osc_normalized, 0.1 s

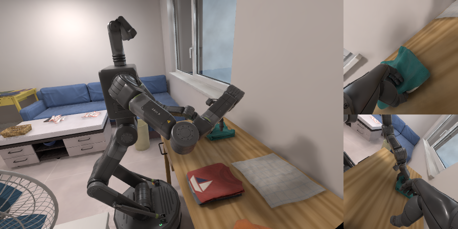R 458 -213 966, 0 0 -100, 3 100 0, 73, tips 15 3 124, 21 90 125, 4 91 125, -13 91 122, -27 91 108. L 508 27 780, 14 1 -99, -99 -2 -14, 30, tips 15 -24 124, 21 -69 125, 4 -69 126, -12 -69 122, -28 -70 109. Base. Camera 89 -903 1362, 16 91 -39, 98 -21 -7

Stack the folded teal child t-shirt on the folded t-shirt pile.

[0.000, 0.000, 0.000, 0.000, 0.000, 0.000, -0.52, 0.000, 0.000, 0.000, 0.000, 0.000, 0.000, 0.000, 0.000, 0.000, 0.000, 0.000, 0.000, 0.000, 0.000, 0.000, 0.007, 0.000, 0.002, 0.000, 0.000, 0.000, 0.55, 0.000, -0.009, 0.000, 0.000, 0.008, 0.000, 0.000, 0.009, 0.000, 0.000, 0.009, 0.000, -0.001, 0.008, 0.000, 0.000, 0.000, 0.000]
